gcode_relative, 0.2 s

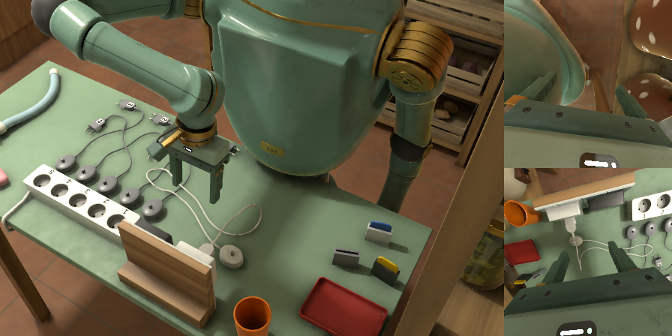R 400 -31 1036, 14 0 -99, -2 -100 0, 73. L -14 253 419, 0 0 -100, 32 95 0, 110. Camera 909 382 1802, -58 -33 -74, -49 87 0

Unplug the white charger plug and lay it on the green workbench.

T1 G91 G1 X-3.5 Y22.5 Z-24.0 A-0.2 B-7.9 C-0.4 S73.0
